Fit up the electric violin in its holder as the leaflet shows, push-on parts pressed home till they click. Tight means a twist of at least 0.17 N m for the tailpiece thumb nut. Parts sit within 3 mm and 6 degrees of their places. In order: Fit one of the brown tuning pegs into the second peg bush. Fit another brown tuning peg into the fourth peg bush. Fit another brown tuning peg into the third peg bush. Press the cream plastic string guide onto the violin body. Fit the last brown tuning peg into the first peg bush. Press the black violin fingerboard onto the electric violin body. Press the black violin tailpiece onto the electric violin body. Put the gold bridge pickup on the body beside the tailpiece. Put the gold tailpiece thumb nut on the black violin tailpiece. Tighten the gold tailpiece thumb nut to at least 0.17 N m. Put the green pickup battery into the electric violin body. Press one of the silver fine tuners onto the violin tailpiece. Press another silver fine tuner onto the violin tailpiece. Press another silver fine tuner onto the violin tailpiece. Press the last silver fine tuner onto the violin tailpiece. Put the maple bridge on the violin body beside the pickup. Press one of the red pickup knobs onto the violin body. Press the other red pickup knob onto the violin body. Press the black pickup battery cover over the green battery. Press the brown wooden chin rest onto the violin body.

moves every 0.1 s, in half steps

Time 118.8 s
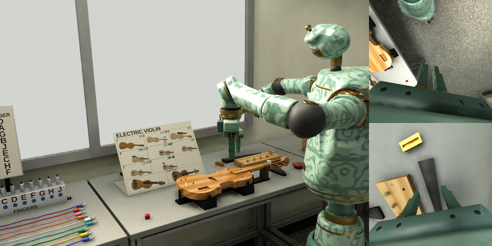C513 R562652729501600498454502589054e622561714 L531591525500600500488500401013e570547465

R500516502
R500508498
hold
hold
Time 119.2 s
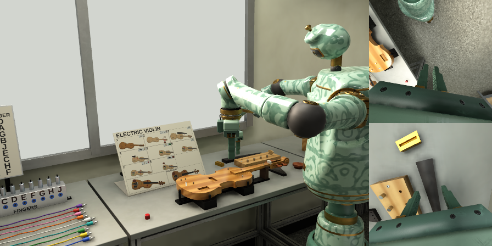C513 R562655730501600499453501588054e621563713 L531591525500600500488500401013e570547465

hold
hold
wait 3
R515504508502500502500
R532510517
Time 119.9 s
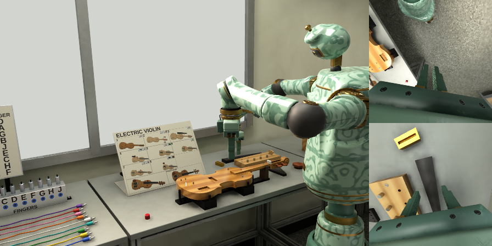C513 R564655731500600500453500588054e622563714 L531591525500600500488500401013e570547465

R549516525499500504500
R553522527499500504500
R545528524
R532534517
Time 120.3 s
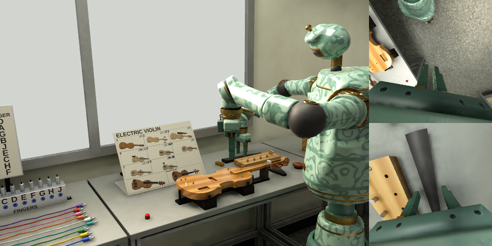C513 R573661736498600500453500588054e629564716 L531591525500600500488500401013e570547465

R519530511
R509522505
R504510503
hold
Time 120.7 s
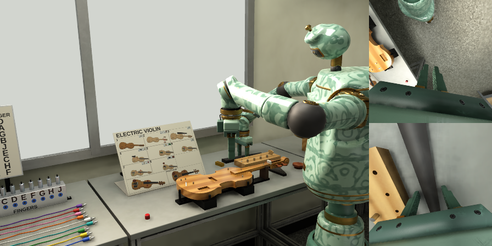C513 R575665738498600500453500588054e629566715 L531591525500600500488500401013e570547465

hold
R500500498500500500460
R502500498500500500460
R502500500500500500460
R500498500500500500490
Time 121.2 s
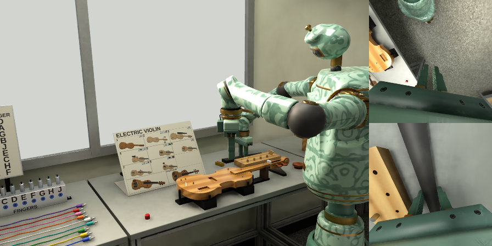C513 R575665738498600499453500588033e629566715 L531591525500600500488500401013e570547465

R500498500500500500490
R500498500500500500490
hold
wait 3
R501474496
